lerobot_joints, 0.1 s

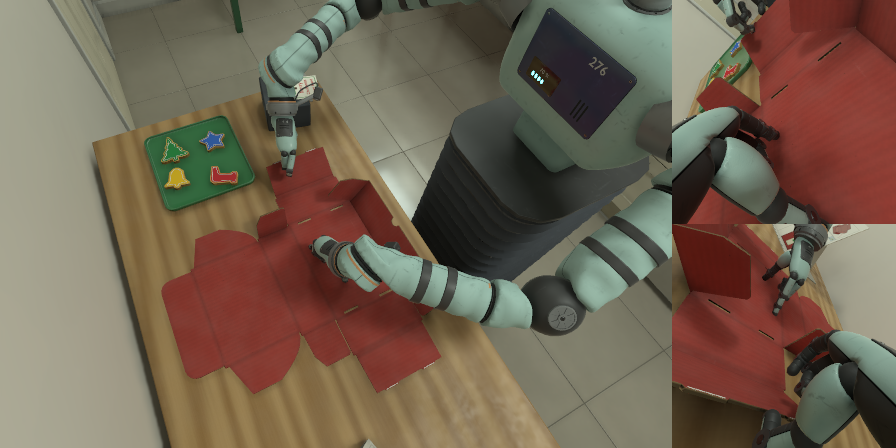R joints 38 55 -39 88 111 -62 -30, 502 -229 50, 5 10 -99, 41 91 12, 25, tips 13 14 90, 13 66 91, 5 36 62. L joints 51 21 -44 71 84 -71 -13, 519 6 10, 0 1 -100, -31 95 1, 61, tips 13 10 103, 13 -91 103, 5 -36 62. Torso joints 296. Base. Camera 679 285 759, -25 -41 -87, -89 44 5
{"right_j1.pos": 38.4, "right_j2.pos": 55.4, "right_j3.pos": -39.2, "right_j4.pos": 88.1, "right_j5.pos": 110.6, "right_j6.pos": -62.1, "right_j7.pos": -29.8, "right_grip.pos": 31, "right_thumb_x.pos": 12.9, "right_thumb_y.pos": 13.7, "right_thumb_z.pos": 89.8, "right_index_x.pos": 13.1, "right_index_y.pos": 66.2, "right_index_z.pos": 91.2, "right_middle_x.pos": 5.0, "right_middle_y.pos": 36.2, "right_middle_z.pos": 62.4, "left_j1.pos": 50.8, "left_j2.pos": 20.7, "left_j3.pos": -44.2, "left_j4.pos": 71.0, "left_j5.pos": 84.2, "left_j6.pos": -70.9, "left_j7.pos": -12.7, "left_grip.pos": 76, "left_thumb_x.pos": 12.7, "left_thumb_y.pos": 9.9, "left_thumb_z.pos": 103.1, "left_index_x.pos": 12.6, "left_index_y.pos": -90.9, "left_index_z.pos": 102.9, "left_middle_x.pos": 5.3, "left_middle_y.pos": -36.4, "left_middle_z.pos": 62.5, "t1.pos": 295.8, "forward.pos": 0.0, "left.pos": 0.0, "turn_left.pos": 0.0}

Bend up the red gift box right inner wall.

{"right_j1.pos": 40.5, "right_j2.pos": 54.6, "right_j3.pos": -40.7, "right_j4.pos": 90.3, "right_j5.pos": 108.1, "right_j6.pos": -61.5, "right_j7.pos": -24.8, "right_grip.pos": 26, "right_thumb_x.pos": 18.1, "right_thumb_y.pos": 17.7, "right_thumb_z.pos": 88.0, "right_index_x.pos": 12.8, "right_index_y.pos": 66.0, "right_index_z.pos": 91.2, "right_middle_x.pos": 4.6, "right_middle_y.pos": 36.3, "right_middle_z.pos": 62.5, "left_j1.pos": 49.8, "left_j2.pos": 20.1, "left_j3.pos": -44.0, "left_j4.pos": 69.5, "left_j5.pos": 83.8, "left_j6.pos": -69.2, "left_j7.pos": -14.8, "left_grip.pos": 57, "left_thumb_x.pos": 16.9, "left_thumb_y.pos": -0.9, "left_thumb_z.pos": 105.0, "left_index_x.pos": 13.8, "left_index_y.pos": -89.0, "left_index_z.pos": 102.9, "left_middle_x.pos": 5.3, "left_middle_y.pos": -36.2, "left_middle_z.pos": 62.4, "t1.pos": 294.7, "forward.pos": -0.1, "left.pos": 0.1, "turn_left.pos": 0.0}
